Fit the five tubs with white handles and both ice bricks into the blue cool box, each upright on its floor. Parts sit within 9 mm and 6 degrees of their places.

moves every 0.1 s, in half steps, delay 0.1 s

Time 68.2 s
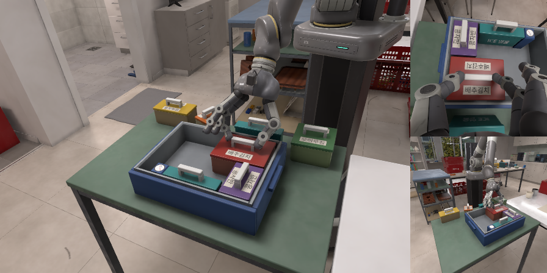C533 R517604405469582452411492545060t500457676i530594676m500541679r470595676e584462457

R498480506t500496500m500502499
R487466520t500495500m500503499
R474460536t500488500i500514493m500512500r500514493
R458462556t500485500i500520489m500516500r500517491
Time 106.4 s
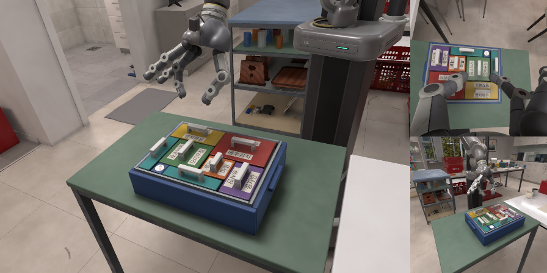C533 R488572410469584456411490545045t500465676i530624657m500533678r470625657e545461516

hold
hold
hold
hold
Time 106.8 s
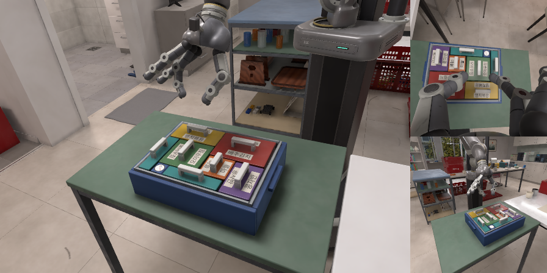C533 R488572410469584456411490545045t500465676i530624657m500533678r470625657e545461516

done
